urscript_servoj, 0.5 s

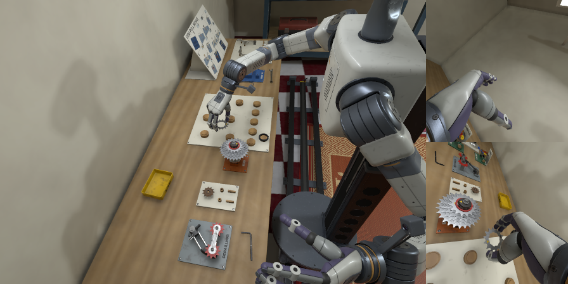R joints 47 39 -62 112 55 -62 7, 492 -57 124, 2 1 -100, 56 83 2, 56, tips 15 11 125, 24 82 126, 6 81 125, -10 41 61, -22 40 55. L joints -44 13 81 135 114 -22 30, 257 537 448, 95 -30 14, -24 -91 -35, 96, tips 15 12 123, 21 -106 124, 4 -106 125, -13 -107 122, -28 -104 102. Torso joints 777. Base. Camera 287 715 890, 21 -64 -74, -97 -21 -9
servoj([0.8278, 0.6855, -1.0747, 1.9600, 0.9621, -1.0831, 0.1167]) # right
rq_move(107) # right
set_thumb([0.015, 0.011, 0.125]) # right
set_index([0.024, 0.082, 0.126]) # right
set_middle([0.006, 0.081, 0.125]) # right
set_ring([-0.010, 0.041, 0.061]) # right
set_little([-0.022, 0.040, 0.055]) # right
servoj([-0.7692, 0.2241, 1.4148, 2.3528, 1.9878, -0.3847, 0.5178]) # left
rq_move(0) # left
set_thumb([0.015, 0.012, 0.123]) # left
set_index([0.021, -0.106, 0.124]) # left
set_middle([0.004, -0.106, 0.125]) # left
set_ring([-0.013, -0.107, 0.122]) # left
set_little([-0.028, -0.104, 0.102]) # left
set_torso([0.777])
set_base([0.000, 0.000, 0.0000])

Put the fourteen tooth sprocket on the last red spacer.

servoj([0.8058, 0.5634, -1.0907, 2.1038, 0.6880, -1.2876, 0.5128]) # right
rq_move(146) # right
set_thumb([0.015, 0.014, 0.124]) # right
set_index([0.023, 0.081, 0.126]) # right
set_middle([0.007, 0.079, 0.125]) # right
set_little([-0.021, 0.040, 0.055]) # right
servoj([-0.7699, 0.2238, 1.4147, 2.3538, 1.9873, -0.3840, 0.5183]) # left
